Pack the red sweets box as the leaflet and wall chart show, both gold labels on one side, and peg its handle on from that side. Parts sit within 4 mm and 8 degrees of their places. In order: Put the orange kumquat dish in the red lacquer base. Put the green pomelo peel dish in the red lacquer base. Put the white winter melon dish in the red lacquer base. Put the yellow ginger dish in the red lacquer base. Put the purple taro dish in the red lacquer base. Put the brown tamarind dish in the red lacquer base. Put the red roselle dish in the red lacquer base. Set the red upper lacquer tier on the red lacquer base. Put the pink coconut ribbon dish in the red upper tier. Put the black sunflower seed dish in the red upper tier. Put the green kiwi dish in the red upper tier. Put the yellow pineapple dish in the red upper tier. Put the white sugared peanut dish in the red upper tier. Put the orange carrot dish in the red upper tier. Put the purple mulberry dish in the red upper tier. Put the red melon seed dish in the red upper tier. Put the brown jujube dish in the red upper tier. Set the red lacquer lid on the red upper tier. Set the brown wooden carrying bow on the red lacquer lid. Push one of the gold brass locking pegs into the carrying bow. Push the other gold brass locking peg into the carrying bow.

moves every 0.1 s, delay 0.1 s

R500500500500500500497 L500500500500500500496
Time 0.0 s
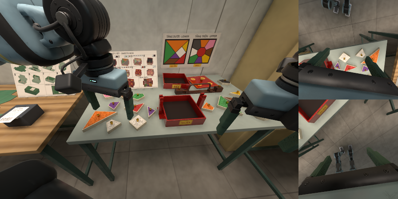C539 R554554281500600501594500467110e615512236 L468556304500600500406500533110e393517303 E519538

R504501499500501500500 L497501501500499500500
R509503496500502500487 L492503503500497500488
R519506492500505500500 L483506507500494500500
R531509488500508500487 L473509512500490500484
R540511485500511500500e523514466 L464512516500487500500
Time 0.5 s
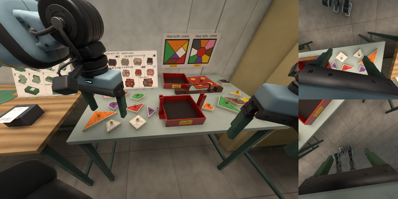C539 R562557278500600501592500460083e620516230 L461559307500600500403500524080e387521300 E519538

R545513482500512500487e522516462 L459513518500486500482
R547513481500512500500e521519459 L456514519500485500500
R548514482499513500487e518519459 L456515519500484500483
R548514482499513500500 L456515519500484501500
R548513482500513499488 L456514519500484501486
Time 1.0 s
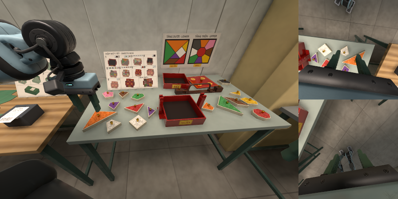C539 R587564269499600500580501440057e631526207 L438567317500600500400500496047e370532289 E519538

R548513481500512499500 L459514518500485500500
R547514481499512500489 L462513517500487500496
R545513483499512500500 L470509513500490501500
R543512484500512499497 L480506509500493501500
R533509487500509499500 L491503504501496500500
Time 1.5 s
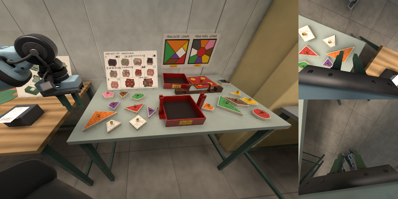C539 R612571259500600500564500423031e634537188 L420573324500600499403500475030e362539280 E519538

R522506492500506499500 L497501502
R511503496
R504501499500501500500
L500500500
R500500500
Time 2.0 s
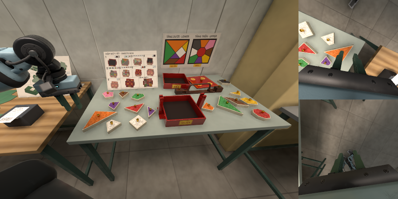C539 R618573256500600500560500420031e634540184 L419573325500600500404500473030e362539279 E519538

hold
E490502
E466505
E440510
E426512
E436511
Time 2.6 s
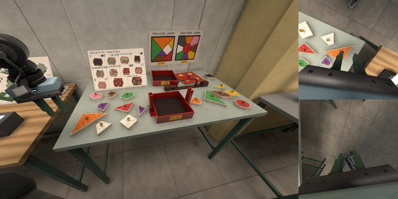C541 R610572280500600500574500433031e640539212 L402572308500600500411500455030e354539252 E508540

hold
hold
hold
hold
hold
hold
